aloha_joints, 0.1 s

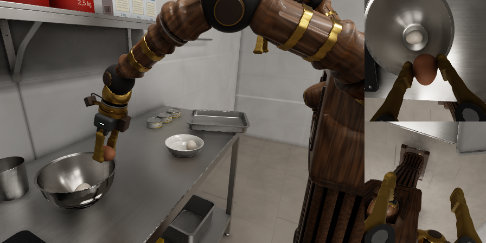R joints 146 33 71 109 137 91 -112, 343 -126 410, 0 0 -100, 0 -100 0, 100. L joints 122 25 16 70 -41 -39 26, 633 371 153, 30 6 -95, 24 -97 1, 42. Torso joints 500. Camera 187 748 437, 45 -83 -34, -88 -48 1
[2.137, 0.440, 0.274, 1.228, -0.717, -0.683, 0.458, 0.42, 2.551, 0.584, 1.241, 1.902, 2.384, 1.582, -1.959, 1.00, 0.500]

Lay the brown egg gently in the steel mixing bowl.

[2.088, 0.492, 0.295, 1.163, -0.723, -0.681, 0.394, 0.38, 2.551, 0.586, 1.240, 1.904, 2.383, 1.582, -1.959, 1.00, 0.500]
